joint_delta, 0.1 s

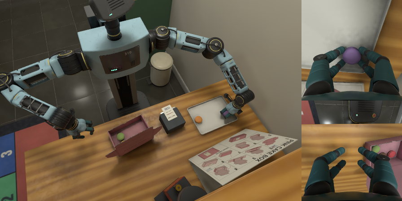R joints 119 89 -120 134 96 -84 -46, 340 -287 941, 0 14 -99, 0 99 14, 29, tips 18 -23 131, 19 23 132, -19 23 131, -19 -23 132. L joints 85 64 -109 57 101 -69 -90, 495 537 815, 0 0 -100, -13 99 0, 30, tips 19 23 131, 19 -23 131, -19 -24 131, -19 23 131. Torso joints 674. Base. Camera 701 -85 1795, -42 18 -89, 37 93 2

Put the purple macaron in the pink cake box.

R500500500500500500500499i500500500m500500500r500500500 L500500500500500500500483t500496500i500501500m500505500r500498500 B500500500
